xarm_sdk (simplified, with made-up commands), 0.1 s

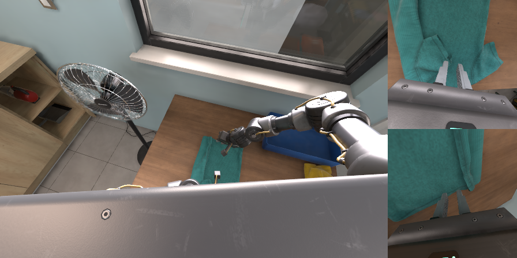R 471 -175 40, 32 27 -91, 32 87 37, 22. L 188 -110 77, 14 -20 -97, -50 -86 11, 21. Base. Camera 115 -4 854, 48 -3 -88, -6 -100 0
right.set_servo_cartesian([470.8, -175.4, 39.5, 157.5, 11.3, 155.1])
right.set_gripper_position(169)
left.set_servo_cartesian([188.0, -109.6, 76.8, 173.7, -13.0, -28.5])
left.set_gripper_position(166)
base.move(0.0, 0.0, 0.0)

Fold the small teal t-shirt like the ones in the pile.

right.set_servo_cartesian([469.8, -176.4, 41.4, 157.5, 11.3, 155.1])
left.set_servo_cartesian([189.3, -106.8, 78.7, 173.7, -13.0, -28.5])
base.move(-0.1, 0.0, 0.0)
